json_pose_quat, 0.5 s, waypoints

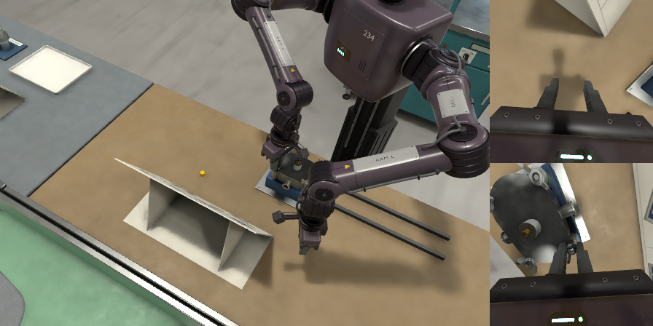R 418 57 120, 0 -1 -100, 99 14 0, 15. L 505 299 91, -1 0 -100, -60 -80 1, 40. Base. Camera 971 598 1088, -38 -49 -78, -82 56 5
{"right": {"position": [0.418, 0.057, 0.120], "rotation": [0.002, 0.654, 0.756, -0.002], "gripper": 0.015}, "left": {"position": [0.505, 0.299, 0.091], "rotation": [0.002, 0.949, -0.315, -0.002], "gripper": 0.040}, "base": [0.000, 0.000, 0.000]}

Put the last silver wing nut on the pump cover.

{"right": {"position": [0.417, 0.056, 0.113], "rotation": [0.002, 0.818, 0.576, -0.002], "gripper": 0.000}}
